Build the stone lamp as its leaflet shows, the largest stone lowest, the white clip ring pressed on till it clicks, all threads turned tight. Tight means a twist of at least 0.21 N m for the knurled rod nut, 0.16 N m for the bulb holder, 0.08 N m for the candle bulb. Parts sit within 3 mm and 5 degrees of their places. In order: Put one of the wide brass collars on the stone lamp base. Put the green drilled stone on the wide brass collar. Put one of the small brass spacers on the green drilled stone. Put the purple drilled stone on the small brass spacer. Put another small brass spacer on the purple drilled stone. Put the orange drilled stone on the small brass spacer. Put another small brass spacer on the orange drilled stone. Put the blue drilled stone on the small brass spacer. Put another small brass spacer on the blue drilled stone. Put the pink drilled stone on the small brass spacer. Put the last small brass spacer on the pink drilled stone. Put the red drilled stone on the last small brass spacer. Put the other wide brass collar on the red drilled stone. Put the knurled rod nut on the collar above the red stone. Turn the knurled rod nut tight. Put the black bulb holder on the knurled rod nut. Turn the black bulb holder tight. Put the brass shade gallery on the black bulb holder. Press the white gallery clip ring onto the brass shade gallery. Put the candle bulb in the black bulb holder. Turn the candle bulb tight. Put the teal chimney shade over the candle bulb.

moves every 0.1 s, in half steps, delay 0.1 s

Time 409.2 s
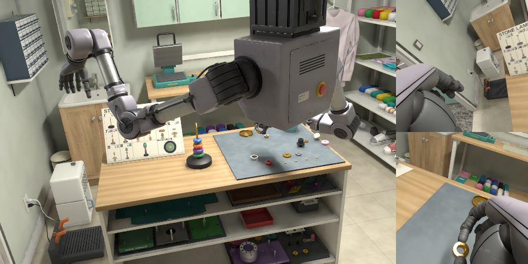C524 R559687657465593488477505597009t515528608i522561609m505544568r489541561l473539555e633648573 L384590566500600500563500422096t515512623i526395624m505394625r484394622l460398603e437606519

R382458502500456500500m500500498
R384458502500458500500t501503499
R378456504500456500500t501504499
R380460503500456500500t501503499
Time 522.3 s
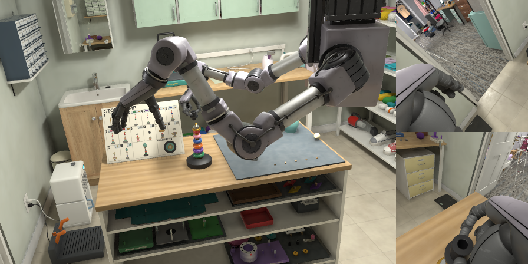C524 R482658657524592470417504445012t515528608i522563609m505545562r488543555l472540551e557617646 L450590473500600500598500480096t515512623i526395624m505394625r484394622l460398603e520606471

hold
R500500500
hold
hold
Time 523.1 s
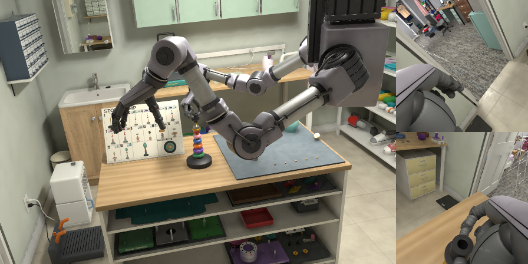C524 R484661656525592469417504445012t515528608i522563609m505545562r488543555l472540551e559619646 L450590473500600500598500480096t515512623i526395624m505394625r484394622l460398603e520606471

R500510500
R500508500
R500504500
hold
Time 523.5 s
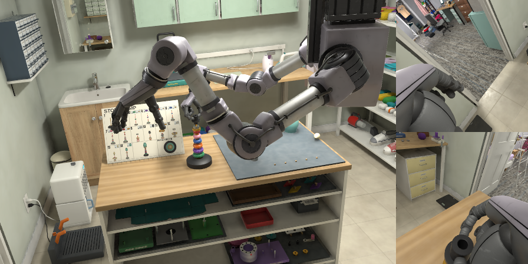C524 R484663656525592469417504445012t515528608i522563609m505545562r488543555l472540551e559620645 L450590473500600500598500480096t515512623i526395624m505394625r484394622l460398603e520606471

hold
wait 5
R500502500
R500506500500504500500
R500506500500524500500
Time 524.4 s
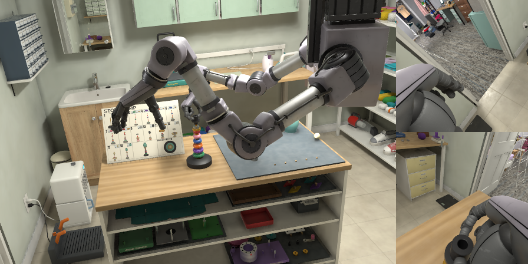C524 R484663656525592469416504445012t515527608i522563609m505545562r488543555l472540551e559620645 L450590473500600500598500480096t515512623i526395624m505394625r484394622l460398603e520606471

R501502502500548500500
R503502501502578499500
R504502500500600500500
R504502500498612501500
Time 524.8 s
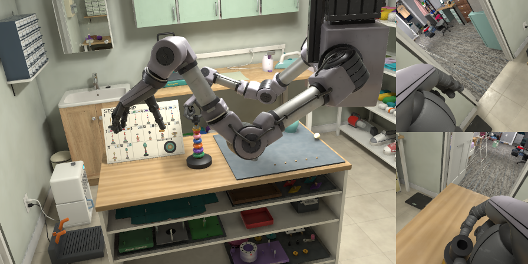C524 R483663656511592462401505484012t515527608i522562609m505545562r488543555l472540551e571631645 L450590473500600500598500480096t515512623i526395624m505394625r484394622l460398603e520606471

R504502498498616501500
R504502498501614502500
R503502496501616502500
R503502496500616500500
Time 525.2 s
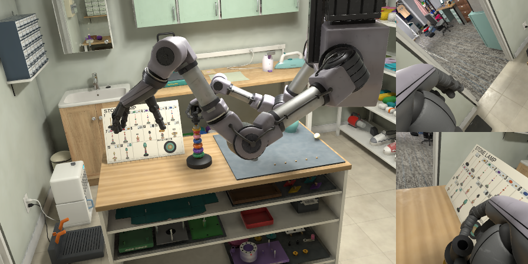C524 R484663656478592466422505562012t515527608i522562609m505545562r488543555l472540551e585645632 L450590473500600500598500480096t515512623i526395624m505394625r484394622l460398603e521606471

R502502495502614499500
R500502496502614499500
R499502494502614499500
R497502495502616499500
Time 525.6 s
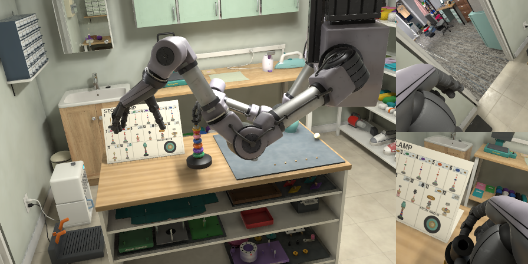C524 R484663656460591493495505600012t515527608i522562609m505545562r488543555l472540551e578647609 L450590473500600500598500480096t515512623i526395624m505394625r484394622l460398603e521606471

R497502495501612497500
R496502495501612497500
R494502496501610497500t502505499i499495498
R496500497502592499500t501501500i500498499
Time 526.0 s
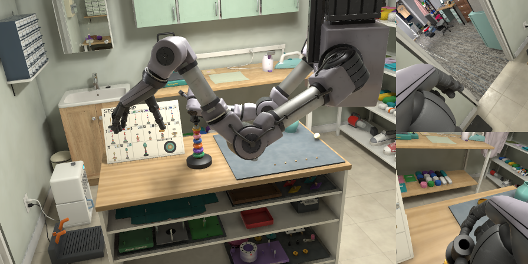C524 R484663656468592524570505572012t514528607i522563609m505545562r488543555l472540551e560635603 L450590473500600500598500480096t515512623i526395624m505394625r484394622l460398603e521606471

R497500499502566499500t500499500i500499500
R500500500499538498500t500498500i500500499
R500500500i500501500
Rt501498500
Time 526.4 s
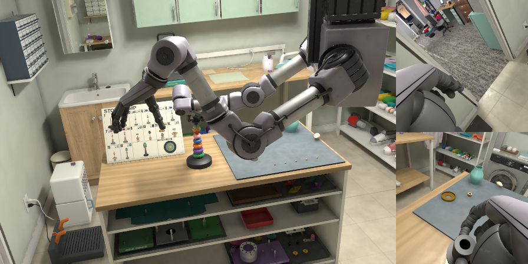C524 R484663657481591536592504538013t514526607i522564609m505545562r488543555l472540551e546620607 L450590473500600500598500480096t515512623i526395624m505394625r484394622l460398603e520606471

Rt500496500i500503500
Rt500496500i500504500
R500500500500490500500t500498500
R503498501497456499500t501500501i500503501m500499505r500498504l500499503
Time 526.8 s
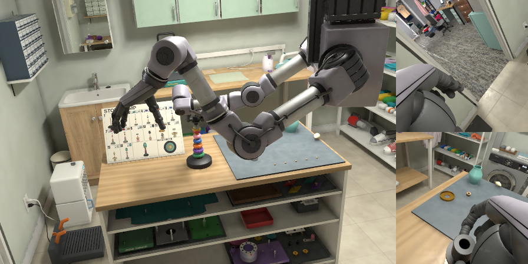C524 R484663656481592535592504539019t514522607i523567609m505545562r488543555l472540551e546619607 L450590473500600500598500480096t515512623i526395624m505394625r484394622l460398603e520606471

R506496499495424498500m500498507r500497506l501498505
R508498503496402497500i500501500m500499508r500498508l501498506
R503498505500390500500m500499507l500499505
R503500507501382502500m500500505r500500504l500499504
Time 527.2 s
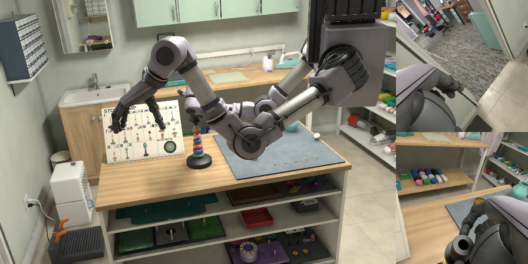C524 R484663656467593516555505583019t515523608i523569610m505544570r489540562l473538556e559634603 L450590473500600500598500480096t515512623i526395624m505394625r484394622l460398603e520606471

R502500508501380502500r500500503
R499498507503378501500
R496498506501380502500m500500501
R493498503499378503500
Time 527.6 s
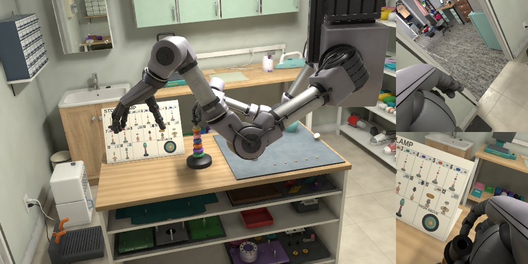C524 R484663656466593485472505596019t515523608i523570609m505543573r489540566l473537559e577647609 L450590473500600500598500480096t515512623i526395624m505394625r484394622l460398603e520606471

R493498503499376503500
R494498501498380501500
R491496500498378501500
R490496498496378502500m500501502
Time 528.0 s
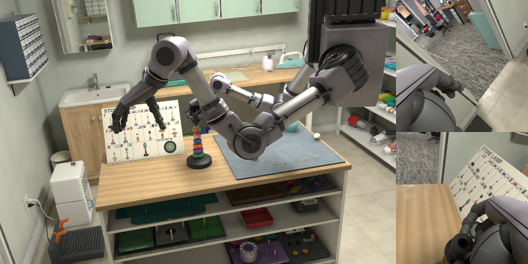C524 R484663656490593465408505539018t515523608i523570609m505543573r489540566l473537559e584645633 L450590473500600500598500480096t515512623i526395624m505394625r484394622l460398603e520606471

R491496495496380500500
R494498496498394501500t501504500i500496500
R496498495498416501500t501505500i500495500m500500501
R497500495500428500500
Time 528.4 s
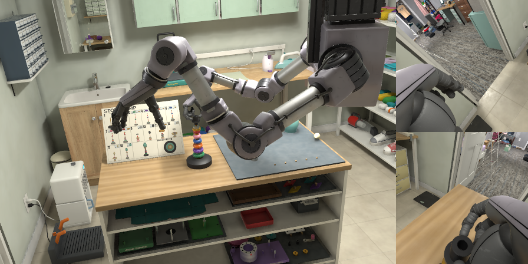C524 R483663656519593467409504459016t515524608i523568609m505543574r489540566l473537559e568629645 L450590473500600500598500480096t515512623i526395624m505394625r484394622l460398603e520606471

R497500495500438500500t500498500i500495500
R500500496502464499500t500502499i500496499
R501500497502496499500t501510496i500491495m500500497r500500497l500501498
R503504501502528499500t501515494i499489493l500500497
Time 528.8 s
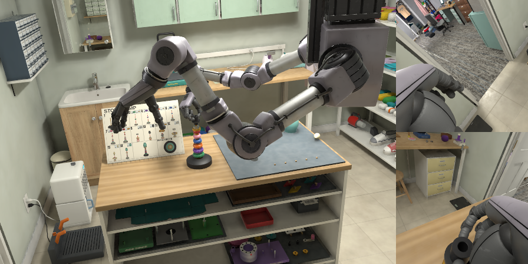C524 R484663655529593475427504432012t515525608i522562609m505543574r489540566l473537559e553613644 L450590473500600500598500480096t515512623i526395624m505394625r484394622l460398603e520606471

R502504504502556499500t501513495i499490494r500500497
R503502505502580499500t502514495i499489494m500500497r500500497l500500498
R504502505500598500500t503516494i499487493m500500497r500500497l500500498
R506504504500610500500m500500497l500500498
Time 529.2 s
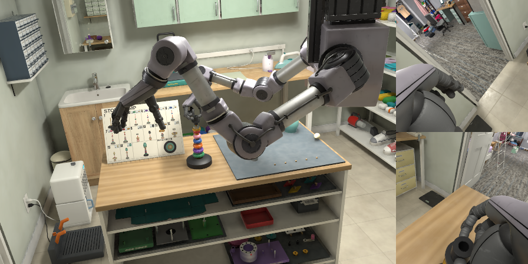C524 R484663656516593466405505469012t515526608i522563608m505543570r489540562l473538556e566627645 L450590473500600500598500480096t515512623i526395624m505394625r484394622l460398603e521606471

R507504501500618500500t503519493i499484492m500500497r500500497l500500498
R507504501501618502500m500500497l500501498
R508504498501620502500
R508504498500622500500t503518492m500500497r500501498l500501498
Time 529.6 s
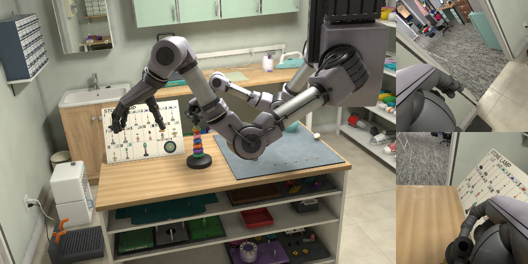C524 R484663656485593466414505550011t515527608i522563609m505543566r489540559l473538553e583644635 L450590473500600500598500480096t515512623i526395624m505394625r484394622l460398603e520606471

R507504497500624500500
R506504495502620499500
R506504493502620499500i499483491m500501499r500501499l500501499
R504504494501622497500
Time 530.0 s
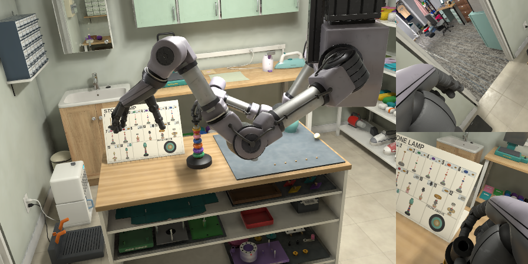C524 R484663656463592489485505599011t515527609i522563609m505543564r488541557l473539552e578647611 L450590473500600500598500480096t515512623i526395624m505394625r484394622l460398603e521606471

R503504492501620497500
R501504493501624497500
R500504491502620499500t503515494i499486493r500501499l500501500
R501504493502598499500t501506498i499494498r500501500
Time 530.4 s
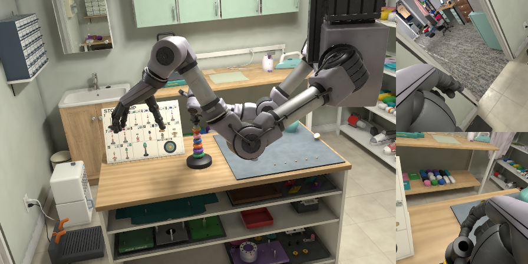C524 R484663656469593521566505575011t514527608i522563609m505544563r488542556l472540551e561636603 L450590473500600500598500480096t515512623i526395624m505394625r484394622l460398603e521606471

R500504496499574498500t500499500i500499500r500499500l500499500
R501502497499542498500i500501500r500499501l500499500
Rt500499500
Rt500499500i500501500
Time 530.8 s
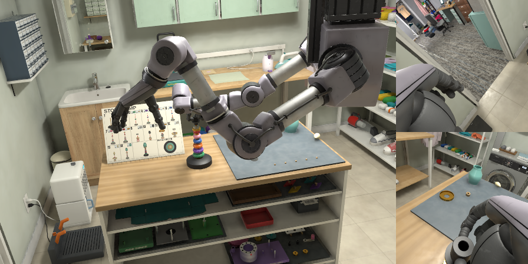C524 R484663656482592534592504538013t514526609i522564610m505544563r488542556l472539551e546619607 L450590473500600500598500480096t515512623i526395624m505394625r484394622l460398603e521606471

Rt500497500i500503500
Rt500495500i500505500
Rt500495500
R500500500500490500500t500499500m500499504r500499503l500499503
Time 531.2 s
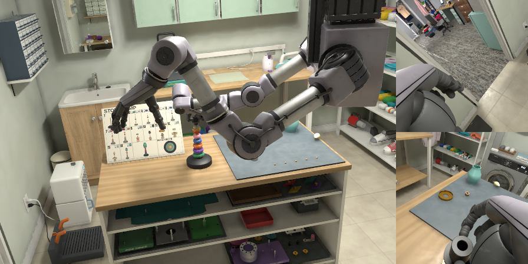C524 R485663656482593533592504538019t514522608i523568610m505544563r488542557l472539551e546619607 L450590473500600500598500480096t515512623i526395624m505394625r484394622l460398603e520606471

R501500502498456501500t501501500m500499507r500499505l500499504
R502502504498420501500t501502500m500499507r500498506l500500506
R504502505500398500500m500500506r500499506l500499505
R503498505503386501500m500500504l500499504
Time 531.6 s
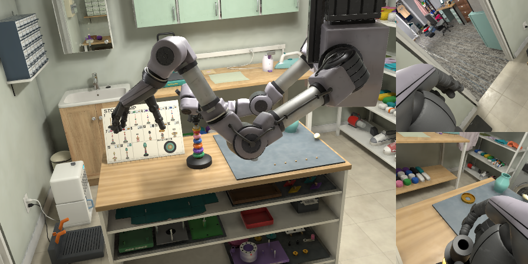C524 R484663656470593522570505571019t515522608i523569610m505543570r489540562l473539556e554629604 L450590473500600500598500480096t515512623i526395624m505394625r484394622l460398603e520606471

R502498508503382501500m500500503r500500503
R500498509501378502500
R497498508501378502500
R496498506501380502500
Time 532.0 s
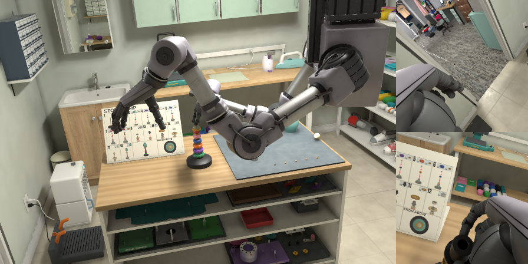C524 R484663656464593492491505599019t515523608i523569610m505543573r489540566l473537559e573645606 L450590473500600500598500480096t515512623i526395624m505394625r484394622l460398603e520606471

R494498505499378503500
R493496503499378503500m500501501
R494496501498380501500
R491496500496378502500
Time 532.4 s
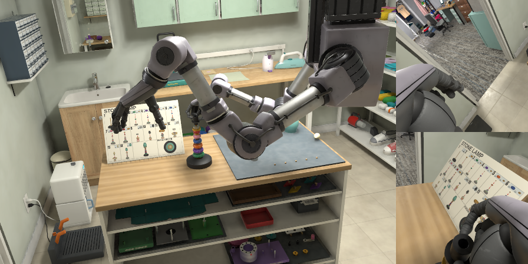C524 R484664656483593468417505556019t515523608i523569610m505543573r489540566l473537559e584647627 L450590473500600500598500480096t515512623i526395624m505394625r484394622l460398603e520606471

R490496498496378500500
R491496495497380499500t500501500i500499500l500500501
R493496494498396501500t500505500i499495500
R495498494498418501500m500500501
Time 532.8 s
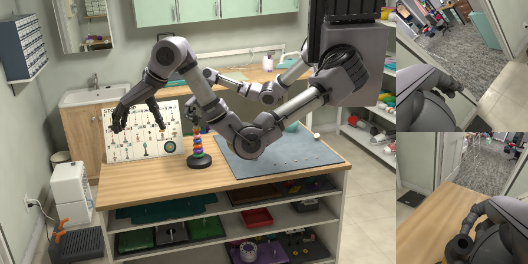C524 R484663656515593466404505472018t515523608i523569610m505544573r489540566l473537559e573633644 L450590473500600500598500480096t515512623i526395624m505394625r484394622l460398603e520606471

R497502495500430500500i499495500
R498500496500442500500t500498500i499495500
R500498496500468500500i499495500
R501500497502496499500t501500499i500498499
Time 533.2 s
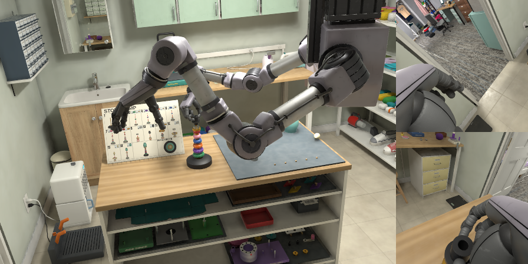C524 R484663655528593475427504432014t515525609i522563610m505543574r489540566l473537560e555615644 L450590473500600500598500480096t515512623i526395624m505394625r484394622l460398603e521606471

R502502504501528497500t501509497i499494496m500500498r500501498l500500498
R503504505501556497500t502514495i499489493m500500497r500500497
R504502505500578500500t502515494i499487492l500500497
R506502504500594500500t502516494i499485491m500500497r500500497
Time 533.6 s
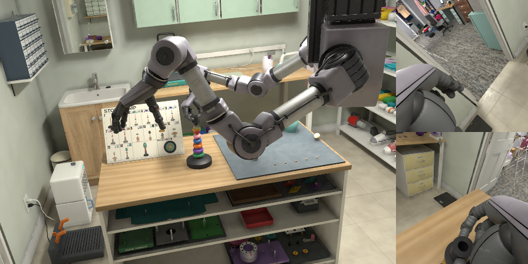C524 R483663656522593469412505452012t515526608i522562609m505543572r489540564l473537558e560621645 L450590473500600500598500480096t515512623i526395624m505394625r484394622l460398603e520606471

R508502503500608500500i499484491m500500497r500500497l500500498
R507502501500614500500m500500497l500500498
R507502501501618502500i499484490m500500497r500500497l500500498
R508502498501620502500m500500497l500500498
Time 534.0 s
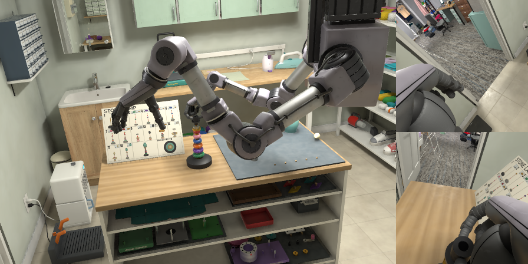C524 R484663656494593463404505528011t514527608i522562610m505544568r489540561l473537556e581640640 L450590473500600500598500480096t515512623i526395624m505394625r484394622l460398603e521606471

R508502498500624500500
R507502497500622500500m500500497r500501498l500501498
R506502495502620499500
R506502493502622499500
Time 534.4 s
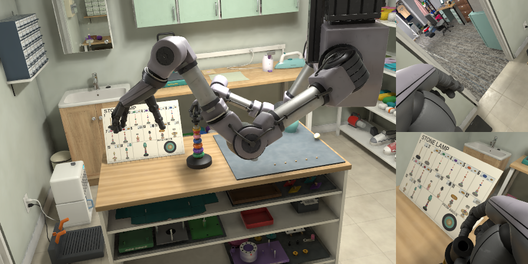C524 R484663656467592480461505592011t514527608i522562610m505544565r488541558l473538553e581648617 L450590473500600500598500480096t515512623i526395624m505394625r484394622l460398603e520606471

R503502492502622499500t503516493m500501499r500501499l500501498
R503502492502620499500
R500502491501620497500
R498502492501618497500t503514495i499486492r500501499l500501499
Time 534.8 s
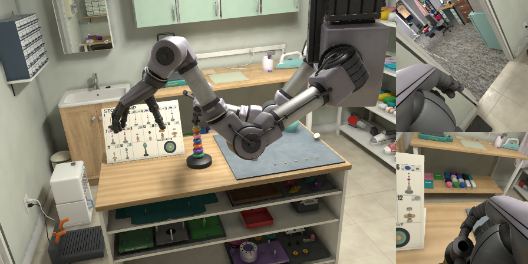C524 R484663656464592513547506588011t515527608i522562609m505544563r488542557l472539551e567640603 L450590473500600500598500480096t515512623i526395624m505394625r484394622l460398603e521606471

R499502494502600499500t501506498i499494497l500501500
R499500494502578499500t500499500i500499500r500499500l500500501
R500500496499546498500i500501500r500499501l500499501
Rt500498500
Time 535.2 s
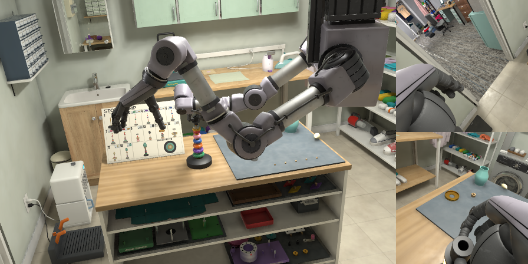C524 R484663656480592533591505541012t515526608i522563610m505545563r488542556l472540551e548622606 L450590473500600500598500480096t515512623i526395624m505394625r484394622l460398603e521606471

Ri500501500
R500500500500500500500t500497500i500502500
Rt500495500i501506499m500499502r500500502l500500501
Rt501497500i501506499m500499506r500499505l500499504
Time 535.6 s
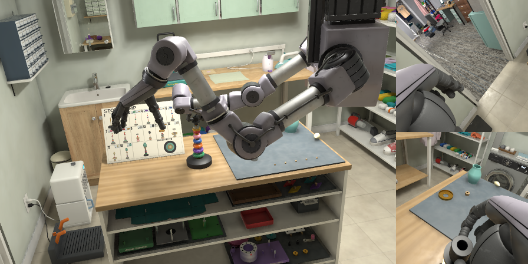C524 R484663656482593533592504538016t515524608i523565610m505545563r488542557l473539552e546619607 L450590473500600500598500480096t515512623i526395624m505394625r484394622l460398603e521606471

R500500500500494500500t501500500m500498507r500499505l500499505
R501500502500460500500i500501500m500499507r500499506l500499505
R502502504498422501500m500500505r500499504l500500504
R506502504500398500500m500501504r500500503
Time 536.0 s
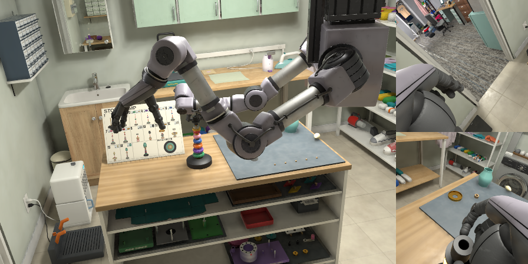C524 R484663656476593528583505556019t515522608i523570609m505542571r489540563l473538557e549623606 L450590473500600500598500480096t515512623i526395624m505394625r484394622l460398603e520606471

R503498507503388501500r500500502
R502498508503382501500
R500500509501378502500
R497498508501380502500
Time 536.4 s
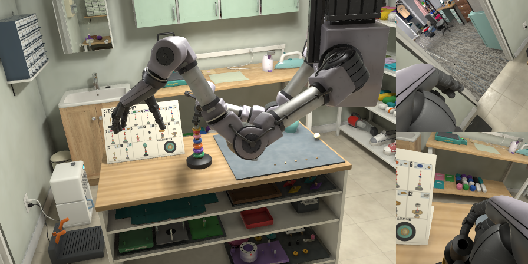C524 R484663656463593501515505599019t515523608i523570609m505543574r489540566l473538559e569642603 L450590473500600500598500480096t515512623i526395624m505394625r484394622l460398603e520606471

R496498506501380502500
R494496505499380503500
R493498503499380503500
R492498502498378501500
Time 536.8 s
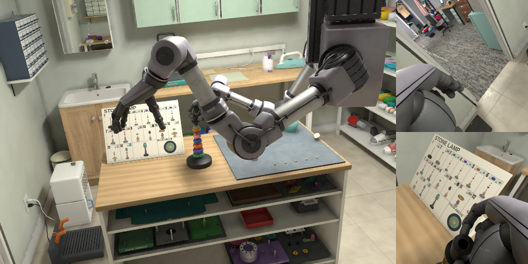C524 R484664656476593472433505574019t515523608i523570609m505543574r489540566l473538559e582648620 L450590473500600500598500480096t515512623i526395624m505394625r484394622l460398603e520606471

R491496500498380501500
R492496497496380502500m500501502
R492496497496382500500
R494496496498394501500t500504500i500496500m500500501
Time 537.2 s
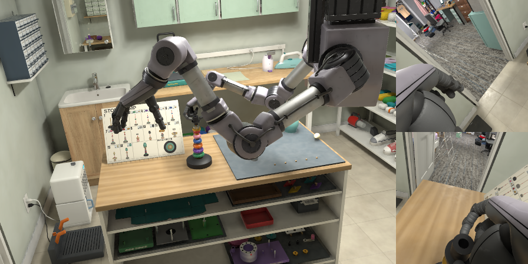C524 R484664656507593463400505494019t515523608i523570609m505543574r489540566l473538559e579638642 L450590473500600500598500480096t515512623i526395624m505394625r484394622l460398603e520606471

R496496495500418500500
R497500495500428500500t500504500i500496500
R497500495500440500500i500496500
R500500496500462500500t500497500i500496500
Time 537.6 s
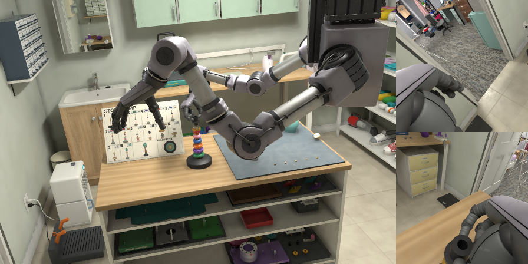C524 R484663656526592472421504438014t515525609i523566609m505543574r489540566l473538559e559620645 L450590473500600500598500480096t515512623i526395624m505394625r484394622l460398603e520606471

R501502497502492499500i500496501
R501504502504526498500t501504498i500497498r500500499
R502504504502552499500t501512496i499492495m500500497r500500497l500500498
R504502505500576500500t502519493i499486491
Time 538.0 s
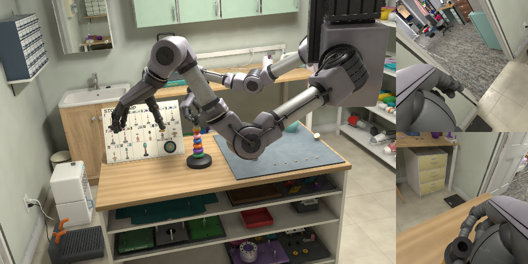C524 R483663655526593473420505440013t515525608i522563609m505543574r489540566l473538559e556616644 L450590473500600500598500480096t515512623i526395624m505394625r484394622l460398603e520606471

R506502504500594500500m500500497r500500497l500500497
R506502504500604500500t503519493i499484491m500500497r500500497
R507502501500612500500t503518493i499483491m500500497l500500498
R507502501501620502500m500500497r500500497l500500498
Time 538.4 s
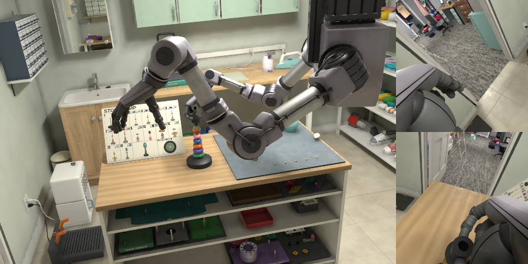C524 R484663656503593462400506505012t515527608i522563609m505543570r489540562l473538556e576635644 L450590473500600500598500480096t515512623i526395624m505394625r484394622l460398603e521606471

R508502498501622502500m500500497r500501497l500500498
R508504498501622502500
R507504497500624500500m500500497r500501497l500501498
R506504495502622499500
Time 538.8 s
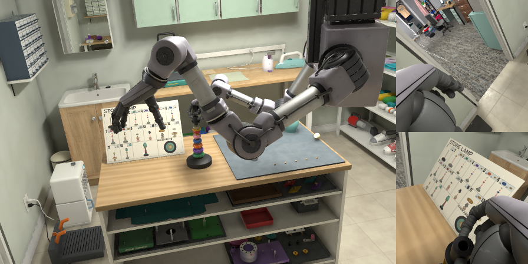C524 R484663656472592473440505580011t514527608i522563610m505543566r488541558l473538554e583648624 L450590473500600500598500480096t515512623i526395624m505394625r484394622l460398603e520606471

R506504493502622499500
R504504494502622499500m500501498r500501499l500501498
R503504492501622497500
R500504491501620497500
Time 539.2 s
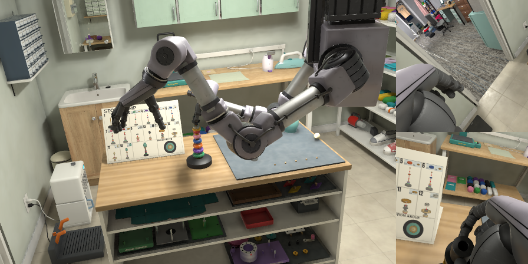C524 R484663656462592504525505597012t514527608i522563610m505544564r488542556l472539552e572644604 L450590473500600500598500480096t515512623i526395624m505394625r484394622l460398603e521606471

R498504492502618499500t504516493i499484491m500501499r500501500
R499502494502604499500t502507498i500492497
R500502496500578500500t500499500i500499500m500500501r500499500
R500502496499548498500i500501500m500499501r500499500
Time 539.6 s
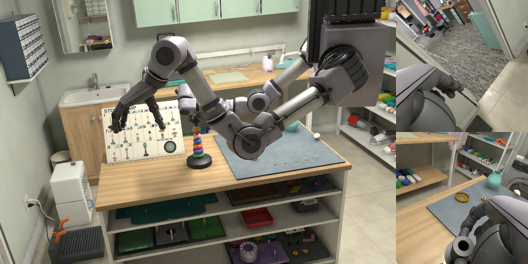C524 R484663656477592530586505551012t515527608i522563610m505545563r488543556l472540551e552627605 L450590473500600500598500480096t515512623i526395624m505394625r484394622l460398603e521607471

Rt500499500
Rt500499500i500501500
Rt500497500i500502499
Rt500495500i501504500
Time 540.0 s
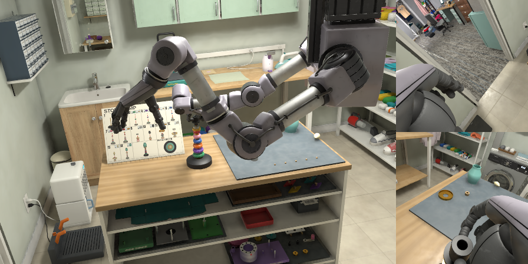C524 R484664656482593533592504538015t514525608i523565610m505544564r488542556l472540551e546619607 L450590473500600500598500480096t515512623i526395624m505394625r484394622l460398603e521606471

Ri500504499
R501498502501496502500t500499500i500504500m500500503r500499503l500499503
R501500502501464502500t501502500i500502500m500500506r500499505l501498505
R502502504500426500500m500499507r500499505l500498506
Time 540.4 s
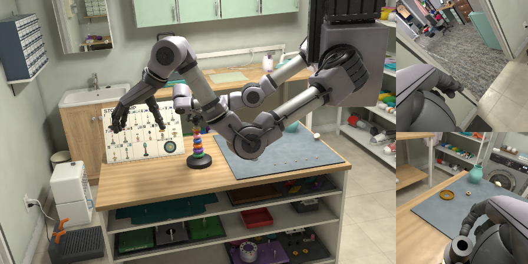C524 R484663656480593532591505542021t514521608i523570609m505544565r488541558l473539552e547620607 L450590473500600500598500480096t515512623i526395624m505394625r484394622l460398603e520606471

R504502505500400500500m500500506r500499506l500499505
R503498507500388500500m500500505r500499505l500500504
R502498508503382501500
R500498509503380501500r500500502
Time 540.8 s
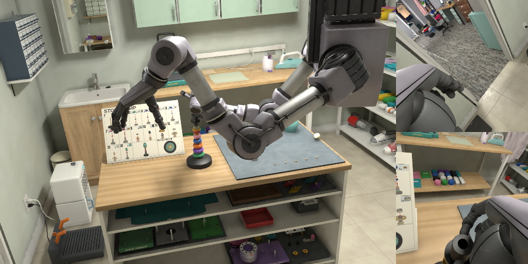C524 R484664656464593509539506592019t515523608i523570610m505543573r489540565l473538559e564638603 L450590473500600500598500480096t515512623i526395624m505394625r484394622l460398603e520606471

R499498507501380502500
R496498506501382502500
R494498505499376503500
R493496503499378503500m500500501
